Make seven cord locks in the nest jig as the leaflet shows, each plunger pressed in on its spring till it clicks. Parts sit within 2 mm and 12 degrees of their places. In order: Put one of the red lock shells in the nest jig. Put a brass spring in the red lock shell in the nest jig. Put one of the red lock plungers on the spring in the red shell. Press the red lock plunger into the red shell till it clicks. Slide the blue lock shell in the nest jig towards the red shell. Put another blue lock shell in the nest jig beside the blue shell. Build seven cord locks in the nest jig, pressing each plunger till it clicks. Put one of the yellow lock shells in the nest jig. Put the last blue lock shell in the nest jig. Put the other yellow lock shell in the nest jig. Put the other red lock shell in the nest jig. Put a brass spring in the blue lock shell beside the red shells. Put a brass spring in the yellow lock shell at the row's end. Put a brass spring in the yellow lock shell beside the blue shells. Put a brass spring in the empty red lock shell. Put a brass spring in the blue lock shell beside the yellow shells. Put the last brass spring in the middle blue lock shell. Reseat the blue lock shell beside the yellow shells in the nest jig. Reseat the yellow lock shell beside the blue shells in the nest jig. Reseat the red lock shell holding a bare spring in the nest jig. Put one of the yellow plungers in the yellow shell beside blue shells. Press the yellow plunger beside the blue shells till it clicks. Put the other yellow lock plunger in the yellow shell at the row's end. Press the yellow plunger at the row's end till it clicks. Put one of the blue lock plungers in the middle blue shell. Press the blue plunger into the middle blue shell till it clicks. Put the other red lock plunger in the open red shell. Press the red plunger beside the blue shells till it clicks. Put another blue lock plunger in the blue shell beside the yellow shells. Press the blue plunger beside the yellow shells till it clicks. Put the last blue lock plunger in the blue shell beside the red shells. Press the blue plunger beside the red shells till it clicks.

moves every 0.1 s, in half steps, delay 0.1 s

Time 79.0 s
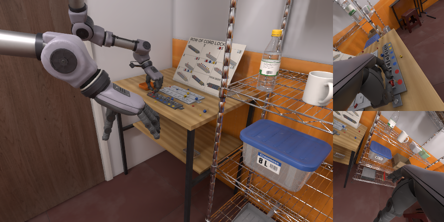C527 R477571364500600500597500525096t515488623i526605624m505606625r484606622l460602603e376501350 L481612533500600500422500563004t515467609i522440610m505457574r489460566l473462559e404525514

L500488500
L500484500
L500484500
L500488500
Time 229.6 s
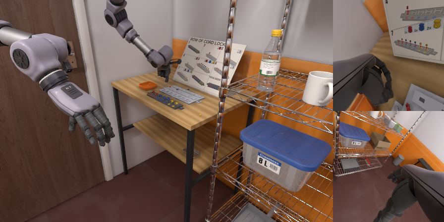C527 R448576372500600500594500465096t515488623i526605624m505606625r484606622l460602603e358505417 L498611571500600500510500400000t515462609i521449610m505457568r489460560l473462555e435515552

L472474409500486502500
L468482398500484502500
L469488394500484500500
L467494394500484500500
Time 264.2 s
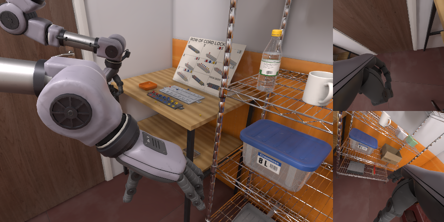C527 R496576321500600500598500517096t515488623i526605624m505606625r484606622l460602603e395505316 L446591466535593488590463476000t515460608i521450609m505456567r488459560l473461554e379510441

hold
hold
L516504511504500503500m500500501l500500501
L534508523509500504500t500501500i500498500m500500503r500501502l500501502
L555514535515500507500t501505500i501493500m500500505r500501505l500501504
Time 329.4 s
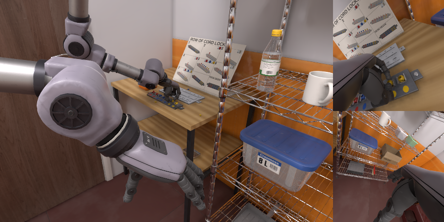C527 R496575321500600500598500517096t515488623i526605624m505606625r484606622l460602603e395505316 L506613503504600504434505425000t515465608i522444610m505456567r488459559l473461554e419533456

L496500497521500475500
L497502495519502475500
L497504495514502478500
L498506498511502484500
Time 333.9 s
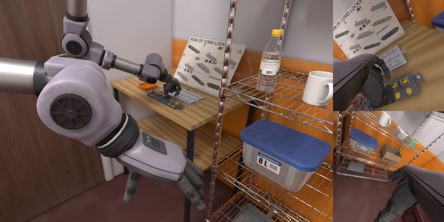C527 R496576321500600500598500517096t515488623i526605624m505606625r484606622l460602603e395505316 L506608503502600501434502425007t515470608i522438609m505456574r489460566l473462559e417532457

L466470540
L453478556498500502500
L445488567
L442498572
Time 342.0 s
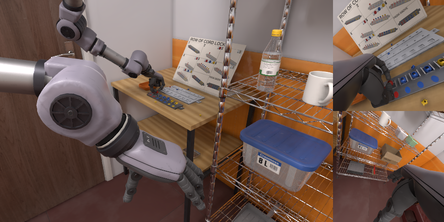C527 R496576321500600500598500517096t515488623i526605624m505606625r484606622l460602603e395505316 L485611527501600501434501425000t516466608i522445609m505456567r488458559l473461554e407519478

L500512498503500496500
L500510500
L500508500
L500506500
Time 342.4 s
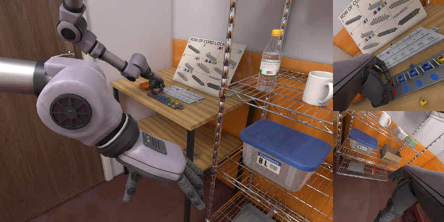C527 R496576321500600500598500517096t515488623i526605624m505606625r484606622l460602603e395505316 L485613527503600502434504425000t516466608i522445609m505456567r488458559l473461554e408521476

hold
Lt500498499i500502499
L500502500t501500500i500501500
Lt500501500i500499500
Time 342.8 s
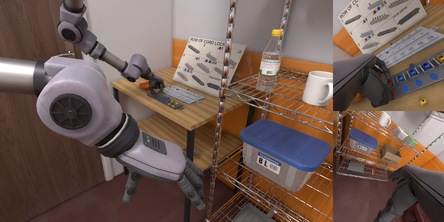C527 R496576321500600500599500517096t515488623i526605624m505606625r484606622l460602603e395505316 L485614527503600502434504425000t516466608i522445609m505456567r488458559l473461554e408522475

hold
Lt500502500i500498500
Lt500503500i501496500m500500502r500501501l500500501
Lt500503500i501495500m500500504r500501504l500501503
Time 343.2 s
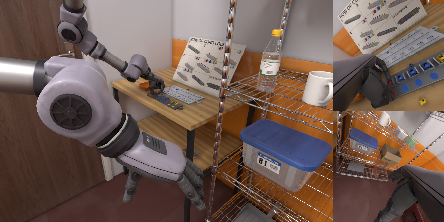C527 R496576321500600500598500517096t515488623i526605624m505606625r484606622l460602603e395505316 L485614527503600502434504425002t516467608i522443609m505456567r488458559l473461554e409522475

Lm500500506r500501505l500501504
Lr500501505l500501504
Li500499500m500500503
L500496500m500500502r500500502
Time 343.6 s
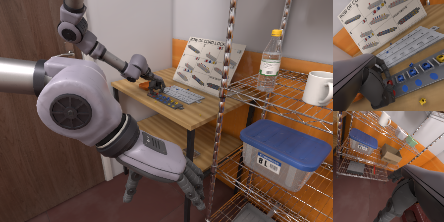C527 R496576321500600500598500517096t515488623i526605624m505606625r484606622l460602603e395505316 L486614527503600502434504425007t516470608i522439609m505456573r489460564l473462558e409522475

L500492500
L500490500r500500501
L500488500
L500488500
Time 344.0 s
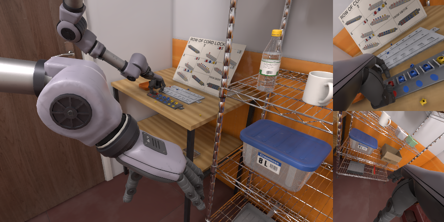C527 R496576321500600500598500517096t515488623i526605624m505606625r484606622l460602603e395505316 L486612527503600502434504425007t516470608i522438609m505456574r489460566l473462559e408521476

L500488500
L500488500
L500488500l500500501
L500490500
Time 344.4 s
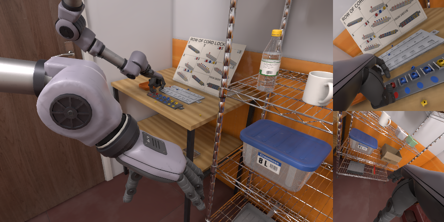C527 R496576321500600500598500517096t515488623i526605624m505606625r484606622l460602603e395505316 L486610527503600503434504425007t516470608i522438609m505456574r489460566l473462559e406519477

L500492500
hold
hold
hold
L500496500
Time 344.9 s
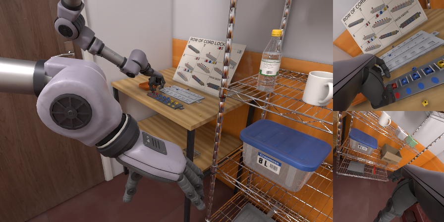C527 R496576321500600500598500517096t515488623i526605624m505606625r484606622l460602603e395505316 L485608527503600502434504425007t516470608i522438609m505456574r489460566l473462560e405518478

L500490500
L500482500
L500480500
L500486500
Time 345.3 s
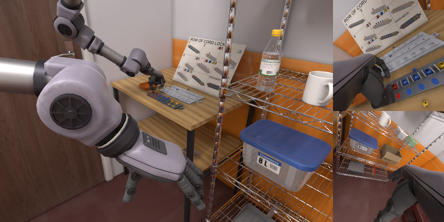C527 R496576321500600500598500517096t515488623i526605624m505606625r484606622l460602603e395505316 L486606527503600502434504425007t516470608i522438609m505456574r489460566l473462560e404517479

hold
hold
hold
B501500501
B507503505
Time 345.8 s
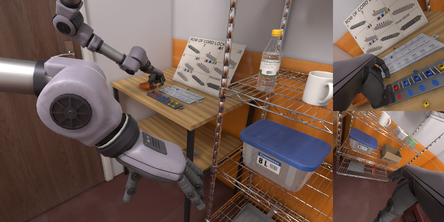C527 R496576321500600500598500517096t515488623i526605624m505606625r484606622l460602603e395505316 L486605527503600502434504425007t516470608i522438609m505456574r489460566l473462560e403516480

B518508513
B532514523
B544519533
B552522539
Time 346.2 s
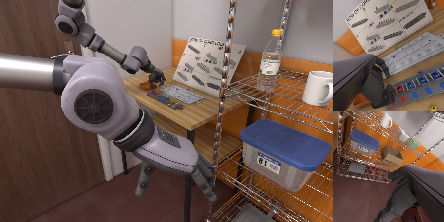C527 R504576327500600500598500521096t515488623i526605624m505606625r484606622l460602603e404505318 L486605532503600502437504423007t516470608i522438609m505456574r489460566l473462560e406516483

B557525543
B557526542
B555525541
B550522537
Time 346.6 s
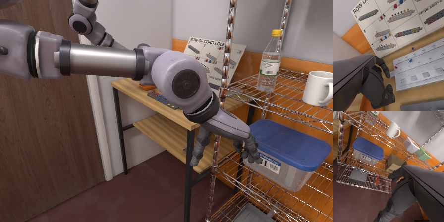C527 R531575349500600500595500532096t515488623i526605624m505606625r484606622l460602603e432505328 L489605551503600503446504416007t516470608i522438609m505456574r489460566l473462560e415516492

B541518531
B529513522
B516507512
hold
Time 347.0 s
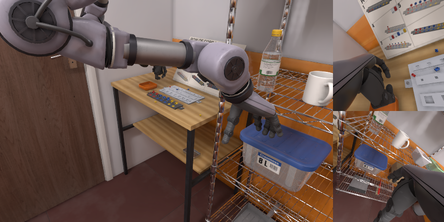C527 R550575369500600500591500541096t515488623i526605624m505606625r484606622l460602603e453505338 L489604566502600503454504411007t516470608i522438609m505456574r489460566l473462560e421516500

hold
hold
hold
hold
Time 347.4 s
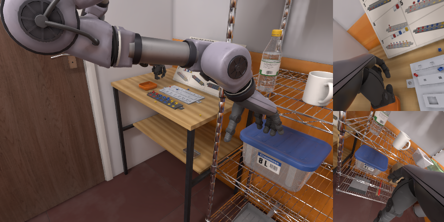C527 R550576369500600500591500541096t515488623i526605624m505606625r484606622l460602603e454505339 L489605566502600503455504411007t516470608i522438609m505456574r489460566l473462560e421516500

hold
hold
L499496484500512500500t500499500
L498494467500526500500
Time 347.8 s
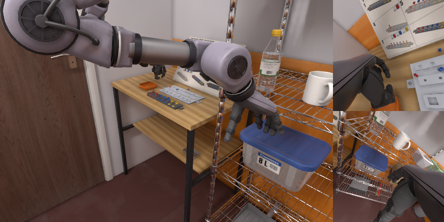C527 R550576369500600500591500541096t515488623i526605624m505606625r484606622l460602603e454505339 L489605566502600503454504411007t516470608i522438609m505456574r489460566l473462560e421516500

L495494448500540502500
L495496438500548502500
L497498430500554500500
L495500430498554500500
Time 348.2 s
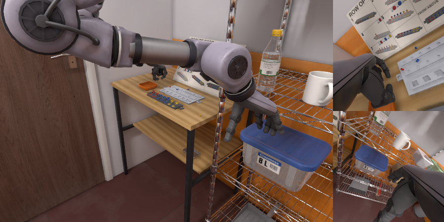C527 R551576370500600500591500541096t515488623i526605624m505606625r484606622l460602603e454505339 L488603555502600503430503429006t516469608i522438609m505456574r489460566l473462560e415512499

L496500436498548502500
L497500442498544502500
L497502449498542502500
L497504451500540502500
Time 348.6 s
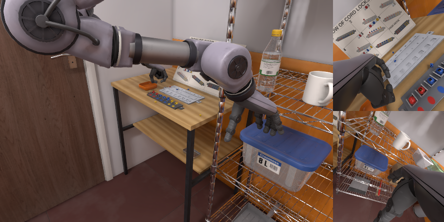C527 R551576369500600500591500541096t515488623i526605624m505606625r484606622l460602603e454505339 L487604542502600502410502456006t516469608i522438609m505456574r489460566l473462560e410508497

L497504451500540500500
L497504449498538500500
L497504449498540502500
L498506445498544502500
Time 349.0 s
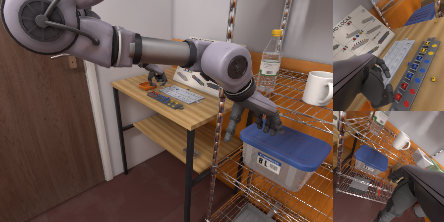C527 R550576369500600500591500541096t515488623i526605624m505606625r484606622l460602603e454505339 L487605531502600502401502483006t516469608i522438609m505456574r489460566l473462560e408505497

L497508440498546502500
L496512436497550504500
L496516434497550504500
L497520438498548502500
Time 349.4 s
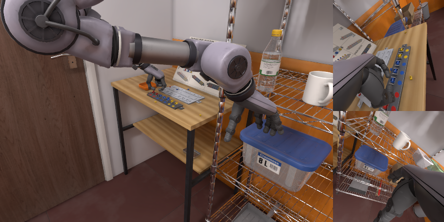C527 R550576369500600500591500541096t515488623i526605624m505606625r484606622l460602603e454505339 L486607519500600501401500517006t516469608i522438609m505456574r489460566l473462560e408504498

L499524453498538500500
L500526467498526502500
L499520484498514502500
L499510494
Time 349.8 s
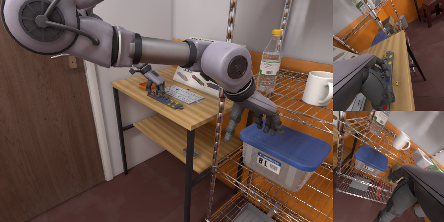C527 R551575369500600500591500541096t515488623i526605624m505606625r484606622l460602603e454505339 L486612510500600500408500540006t516469608i522438609m505456574r489460566l473462560e411509494

hold
hold
L502500500
hold
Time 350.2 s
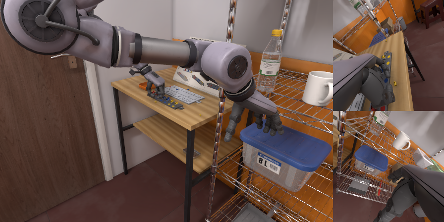C527 R551576369500600500591500541096t515488623i526605624m505606625r484606622l460602603e454505339 L485612510500600500409500541006t516469608i522438609m505456574r489460566l473462560e411510494

L500502500
L499508496500498500500
L498516491
L498520491
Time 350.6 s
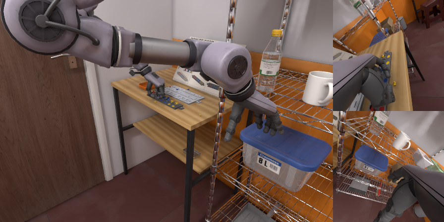C527 R551576370500600500591500541096t515488623i526605624m505606625r484606622l460602603e454505339 L485613509500600500408500540006t516469608i522438609m505456574r489460566l473462560e411510494

L499520496
L500516500
L500514500
L500510500
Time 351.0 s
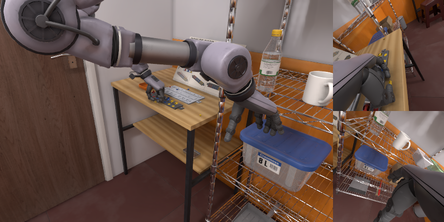C527 R551576369500600500591500541096t515488623i526605624m505606625r484606622l460602603e454505339 L485617509500600500408500540006t516469608i522438609m505456574r489460566l473462560e413513491

L500506500
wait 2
Lt500499500i500501500
Lt500496500i500505500
hold
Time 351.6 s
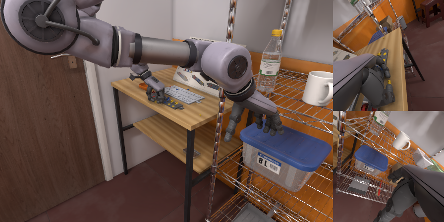C527 R551576369500600500591500541096t515488623i526605624m505606625r484606622l460602603e454505339 L485618508500600500408500540006t516469608i522438609m505456574r489460566l473462560e414514490

Lt500496500i500505500
Lt500497500i500505500
Lt500502500i500501500
Lt500500499i500502499m500500499r500500499l500500499
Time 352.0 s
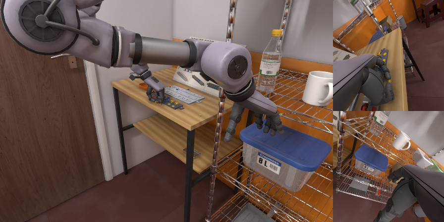C527 R551576369500600500591500541096t515488623i526605624m505606625r484606622l460602603e454505339 L485618508500600500408500540000t516465609i522444610m505456574r489460566l473462560e414514490

Lt500498498i500502498m500500497r500500497l500500497
Lt501496498i500503498
Lm500500497r500500497
Lm500500497r500500497l500500498
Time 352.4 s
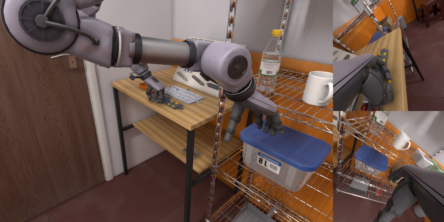C527 R551576369500600500591500541096t515488623i526605624m505606625r484606622l460602603e454505339 L485618509500600500408500540000t515465608i522445609m505456572r489460563l473462557e414514490

Lm500500497l500500498
Lm500500497r500499498l500500498
Lm500500497r500499498l500499498
L500490500
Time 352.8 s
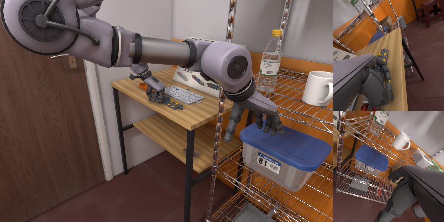C527 R551576369500600500591500541096t515488623i526605624m505606625r484606622l460602603e454505339 L485618509500600500408500540000t516465607i522445609m505456568r489460561l473462555e414514490

L498476502
L488466510500508500500
L478466520500518500500
L470472531500526500500
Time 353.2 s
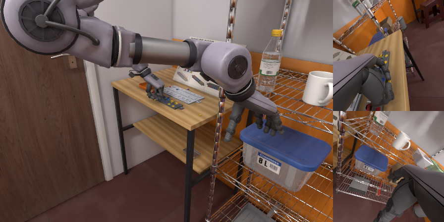C527 R551575369500600500591500541096t515488623i526605624m505606625r484606622l460602603e454505339 L484614509500600500409500541000t516465607i522445609m505456566r488459559l473461554e411510494

L465480536500532500500
L462486540500534500500
L460492539500534502500
L462496540500534502500
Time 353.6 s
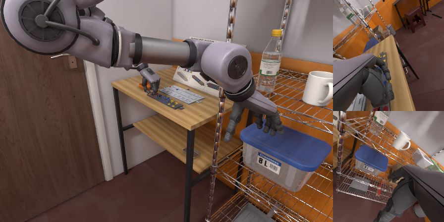C527 R551576370500600500591500541096t515488623i526605624m505606625r484606622l460602603e454505339 L476609517500600501422500562000t516465607i522445609m505456566r488459559l473461554e412500510

L462500540498536500500
L460502539498536500500
L460506539500534500500
L460510539500534502500
